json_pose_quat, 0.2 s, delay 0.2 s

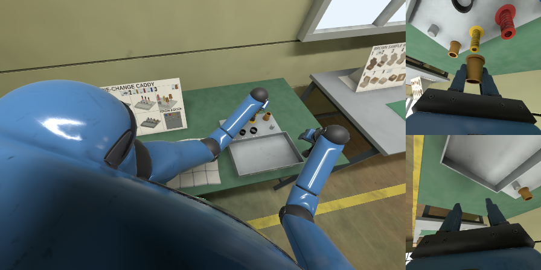R 681 -192 136, 50 1 -86, -1 100 1, 56. L 749 101 144, 60 0 -80, 1 100 0, 33. Base. Camera 88 37 760, 45 30 -84, 55 -83 0
{"right": {"position": [0.681, -0.192, 0.136], "rotation": [0.261, -0.001, 0.965, 0.005], "gripper": 0.056}, "left": {"position": [0.749, 0.101, 0.144], "rotation": [0.314, 0.004, 0.949, 0.000], "gripper": 0.033}, "base": [0.000, 0.000, 0.000]}

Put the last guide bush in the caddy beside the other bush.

{"right": {"rotation": [0.262, 0.000, 0.965, 0.002]}, "left": {"position": [0.770, 0.005, 0.123], "rotation": [0.331, 0.004, 0.943, -0.001], "gripper": 0.000}}
